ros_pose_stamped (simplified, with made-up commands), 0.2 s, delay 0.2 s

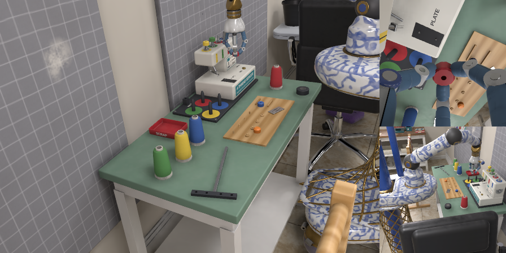R 556 104 963, -1 1 -100, -100 10 1, 20, tips 0 -17 146, 16 10 146, -16 9 146. Base. Camera -97 1457 1470, 49 -71 -50, -85 -52 -10
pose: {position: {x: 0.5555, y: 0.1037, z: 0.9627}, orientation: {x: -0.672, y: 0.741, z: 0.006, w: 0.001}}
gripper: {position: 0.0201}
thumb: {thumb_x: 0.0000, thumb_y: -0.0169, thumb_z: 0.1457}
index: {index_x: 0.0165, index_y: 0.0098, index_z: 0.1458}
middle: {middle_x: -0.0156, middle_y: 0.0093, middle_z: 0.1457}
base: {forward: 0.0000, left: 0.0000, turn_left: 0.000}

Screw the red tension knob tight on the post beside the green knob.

pose: {position: {x: 0.6255, y: 0.0470, z: 1.0174}, orientation: {x: -0.669, y: 0.743, z: 0.003, w: 0.005}}
gripper: {position: 0.0054}
thumb: {thumb_x: 0.0000, thumb_y: 0.0039, thumb_z: 0.1338}
index: {index_x: -0.0102, index_y: -0.0060, index_z: 0.1273}
middle: {middle_x: 0.0114, middle_y: -0.0062, middle_z: 0.1268}
base: {forward: 0.0001, left: 0.0001, turn_left: 0.000}
